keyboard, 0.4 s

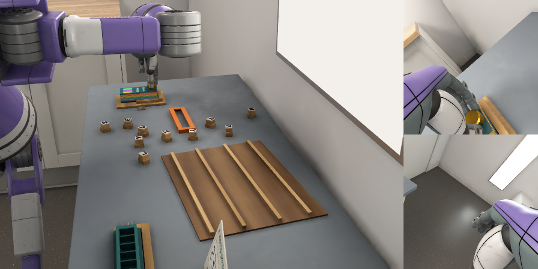R -513 251 656, 0 100 0, 18 0 -98, 96, tips 15 -12 123, 21 106 124, 4 106 125, -13 107 122. L -162 476 1355, 0 100 0, 1 0 -100, 19, tips 15 -30 125, 24 -64 125, 7 -65 125, -10 -42 57. Base. Camera 532, -1 43 90, 100 3 0

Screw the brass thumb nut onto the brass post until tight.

L> a1 e42 x15 ring -1 -2 -1
